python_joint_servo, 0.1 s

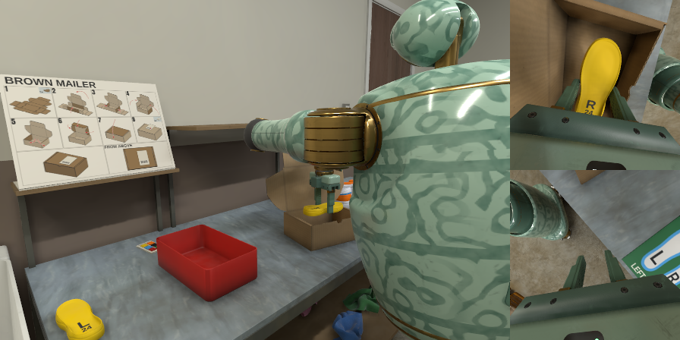R joints 89 60 -83 109 122 -100 -10, 468 -260 147, -1 17 -99, 100 0 -1, 36. L joints 99 16 -102 86 118 -93 20, 511 40 110, 1 -1 -100, -98 -21 0, 55. Torso joints 285. Base. Camera -415 504 422, 96 -23 -17, -23 -97 -2
right.servo_j([1.558, 1.039, -1.447, 1.910, 2.129, -1.741, -0.181])
right.gripper.move(0.036)
left.servo_j([1.730, 0.276, -1.773, 1.505, 2.057, -1.615, 0.355])
left.gripper.move(0.055)
torso.move(0.285)
base.move(0.000, 0.000, 0.000)

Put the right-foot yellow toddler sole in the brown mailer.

left.servo_j([1.667, 0.266, -1.783, 1.470, 1.987, -1.573, 0.326])
left.gripper.move(0.049)
